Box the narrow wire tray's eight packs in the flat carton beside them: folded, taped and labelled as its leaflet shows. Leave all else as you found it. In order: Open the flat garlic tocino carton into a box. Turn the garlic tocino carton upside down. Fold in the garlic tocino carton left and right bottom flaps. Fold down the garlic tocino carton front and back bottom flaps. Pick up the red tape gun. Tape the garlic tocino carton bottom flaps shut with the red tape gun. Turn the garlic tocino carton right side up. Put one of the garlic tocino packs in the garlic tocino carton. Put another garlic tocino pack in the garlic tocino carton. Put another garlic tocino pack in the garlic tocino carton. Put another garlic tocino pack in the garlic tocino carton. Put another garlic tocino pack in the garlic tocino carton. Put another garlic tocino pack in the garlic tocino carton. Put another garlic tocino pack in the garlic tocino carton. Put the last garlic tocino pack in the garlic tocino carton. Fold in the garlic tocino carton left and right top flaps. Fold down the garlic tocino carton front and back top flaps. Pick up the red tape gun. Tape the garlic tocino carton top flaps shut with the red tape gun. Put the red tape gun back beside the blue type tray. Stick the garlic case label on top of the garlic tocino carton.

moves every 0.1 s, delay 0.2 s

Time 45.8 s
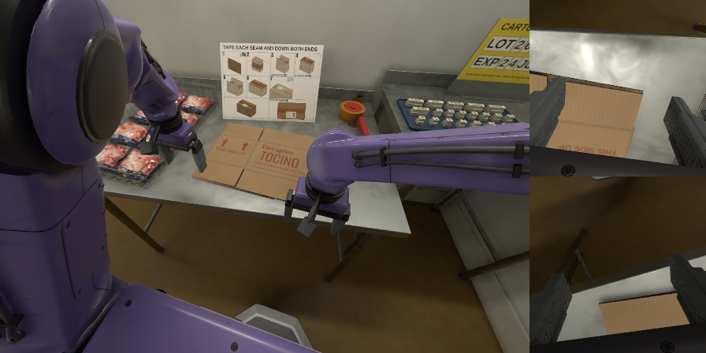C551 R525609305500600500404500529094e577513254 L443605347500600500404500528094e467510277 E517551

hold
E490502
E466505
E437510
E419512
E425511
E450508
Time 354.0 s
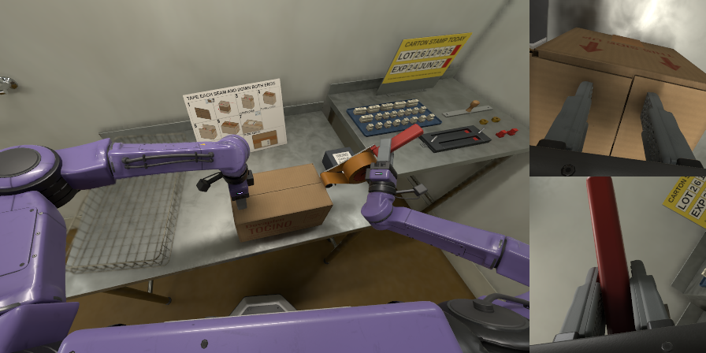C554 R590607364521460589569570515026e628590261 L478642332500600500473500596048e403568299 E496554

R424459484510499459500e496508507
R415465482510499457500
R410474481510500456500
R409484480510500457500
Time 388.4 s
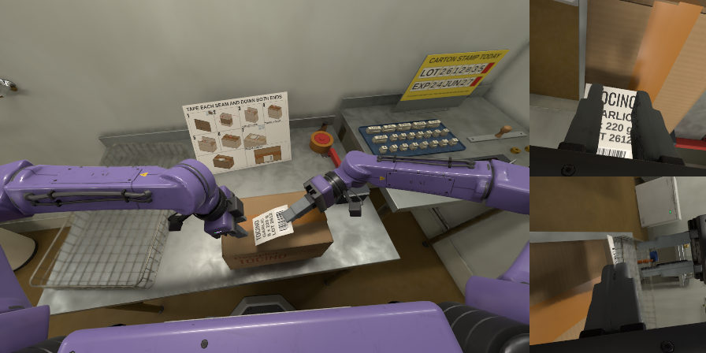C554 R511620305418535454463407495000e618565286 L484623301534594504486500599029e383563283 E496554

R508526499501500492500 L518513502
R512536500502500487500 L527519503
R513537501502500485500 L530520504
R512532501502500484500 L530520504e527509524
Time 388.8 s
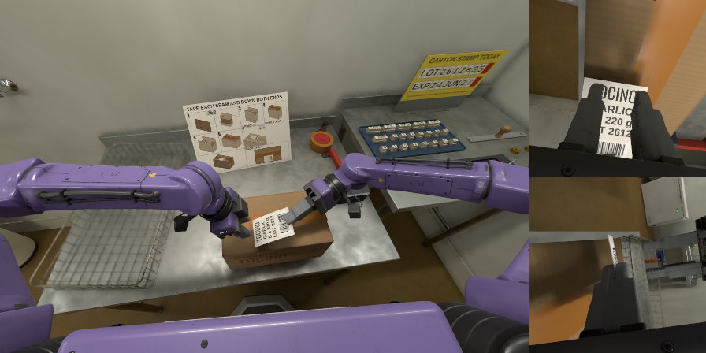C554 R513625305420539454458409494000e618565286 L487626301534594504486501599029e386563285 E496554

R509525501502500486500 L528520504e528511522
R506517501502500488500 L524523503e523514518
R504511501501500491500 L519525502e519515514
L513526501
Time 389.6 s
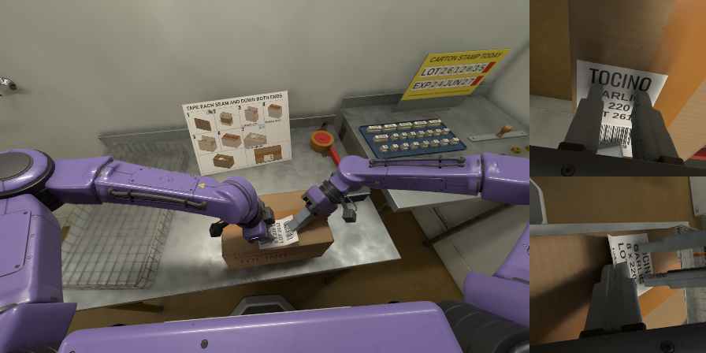C554 R517636305431558456439421492000e614561290 L501640303534594504486500599029e401569297 E496554

R502500500500500500500
hold
hold
R500500501
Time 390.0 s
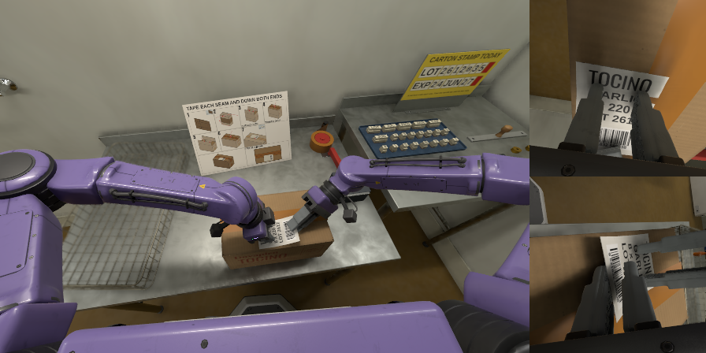C554 R517636305431558456439421491014e614561290 L501640303534594504486500599029e401569298 E496554

R501499501
R506497502
R513493502
R526487504
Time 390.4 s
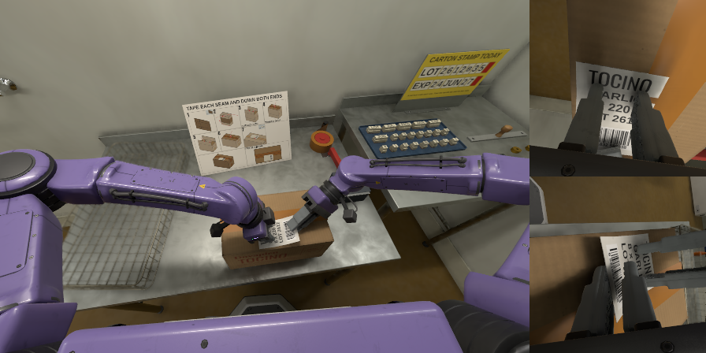C554 R517636306431558456439421491014e614561290 L501640304534594504486500599029e401569298 E496554

R537480506
R547471509
R553465510 L502504500
R556462510 L505499501
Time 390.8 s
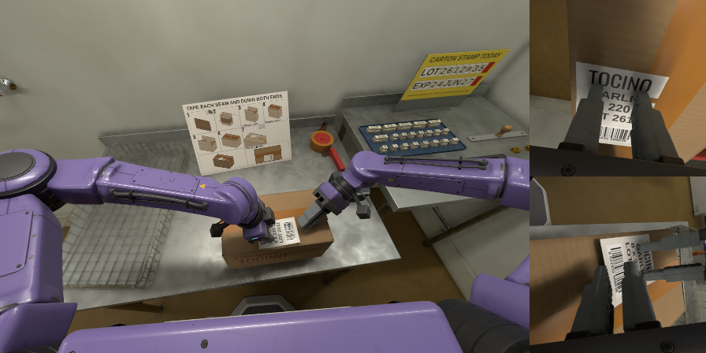C554 R524633306431558456439421491014e619560284 L501640303534594504486500599029e402569298 E496554

R553463509500499500540 L511494501
R539473507500499500540 L521493503
R522485504499499500540 L527495504e526499512
R507495501499499500540e502503497 L522503502e521505511
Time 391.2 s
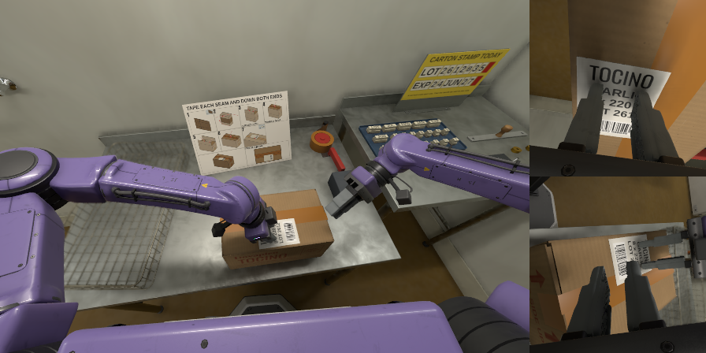C554 R543620310431558457439421491034e626562270 L503639303534594504486500599029e402569298 E496554

R501499500499500500535e501501499 L512510502
Re500503500 L503510501
L501505500
L506499500
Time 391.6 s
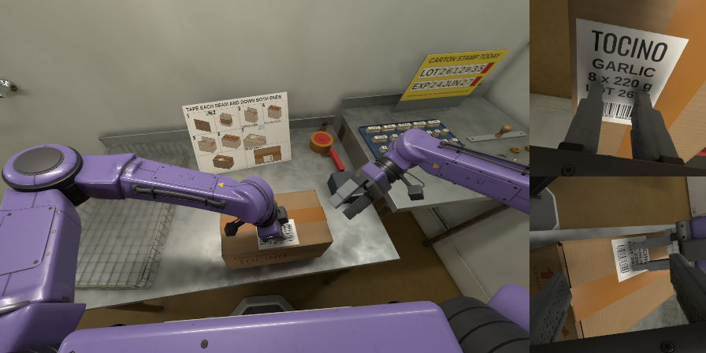C554 R546618310431557456439421492094e628565266 L509641304533594504486500599029e409570301 E496554

L513494501
L523493503
L529496504
L523503502
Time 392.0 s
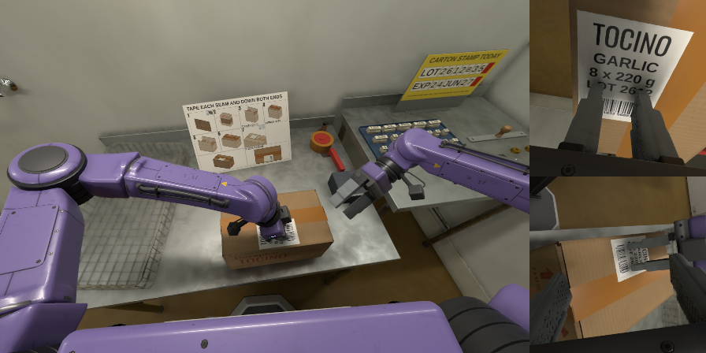C554 R546618310431558456439421492094e628564266 L512640305534594504486500599029e411570302 E496554

L513509501
R499500500 L504509501
hold
hold
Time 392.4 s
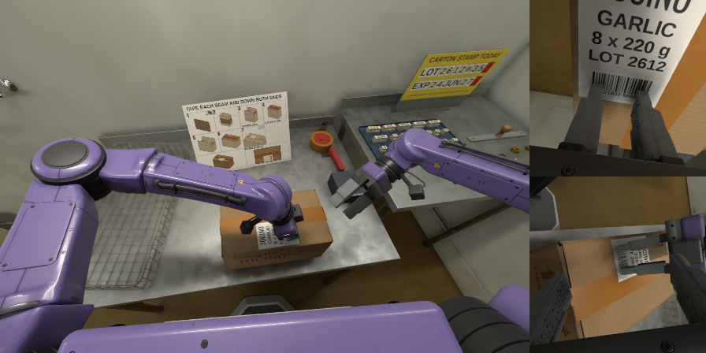C554 R546618310431557456439421492094e627564266 L518641305533594504486500599029e418569305 E496554

hold
hold
hold
hold
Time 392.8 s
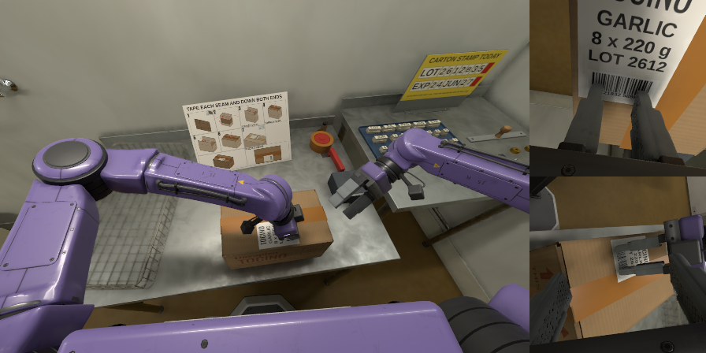C554 R546618310431558456439421492094e628564267 L519641306534594504486500599029e419570305 E496554

R500500502
R501500502
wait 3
L499496501e498500499
Re500501500 L498485501e495495499
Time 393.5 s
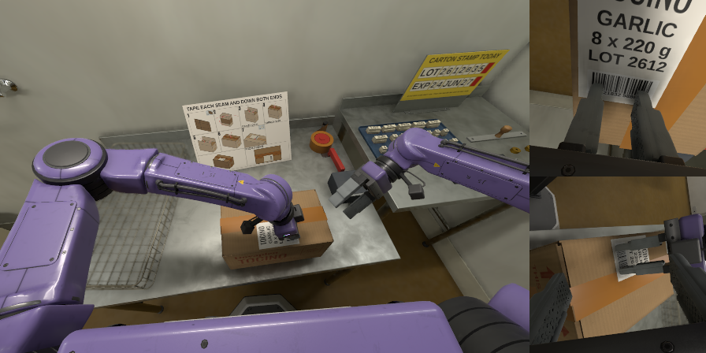C554 R546618311431558456439421492094e628564267 L519641306534594504486500599029e419570305 E496554

L490466500e486484495
L479449497501500500518e475473490
L464446494
L453449493500500500530
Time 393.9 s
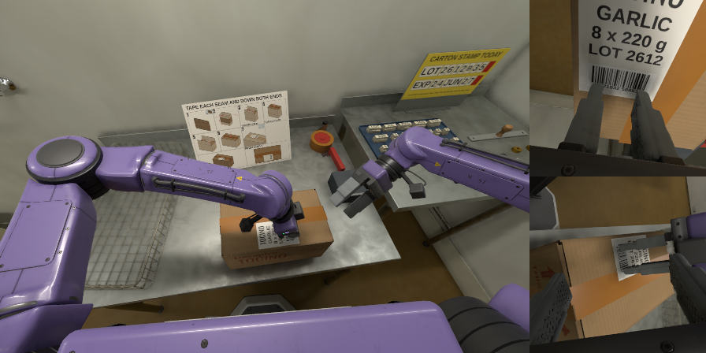C554 R546617311431557456439421492094e628564266 L518638306534594504486500599029e417567304 E496554

L444456492e443480468
L439462492499500500524e440487461
L436466491e440494455
L439470491e444497452
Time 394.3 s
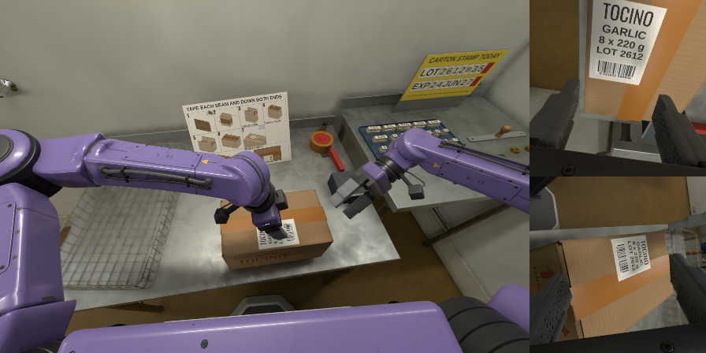C554 R546618311431557456439421492094e628565267 L507622304534594505486500599070e403559297 E496554

L456479493
L476489496
hold
hold
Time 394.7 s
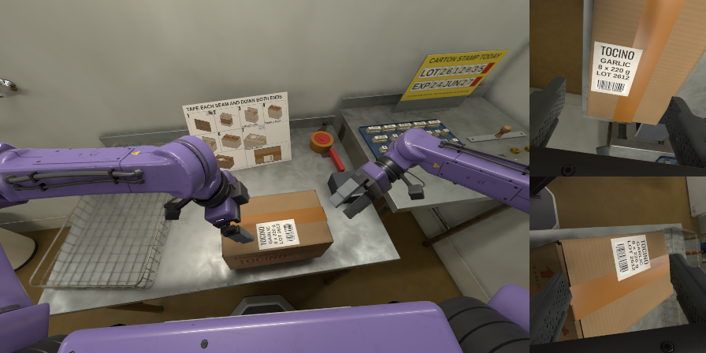C554 R546618311431557456439421492094e628565267 L486609301535594505486500599094e385558282 E496554

hold
hold
hold
hold
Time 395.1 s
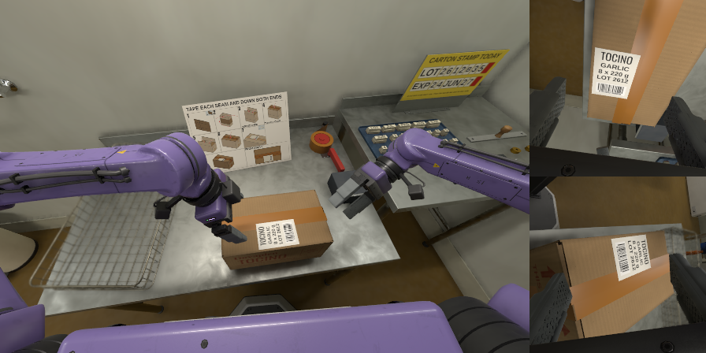C554 R546618311431557456439421492094e628564266 L484609301534594504486500599094e383558281 E496554

hold
L500500500
R500500500
hold
